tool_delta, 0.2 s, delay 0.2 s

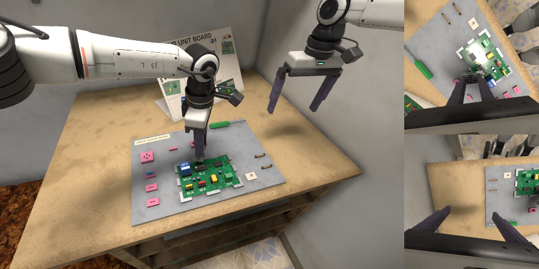R 284 335 439, 0 100 0, -100 0 -7, 128. L -3 411 345, 0 100 0, -21 0 -98, 33. Base. Head -4 46. Camera 495, 0 72 69, 100 0 0

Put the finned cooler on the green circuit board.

R500500500 L520505501500500422467 B500500500
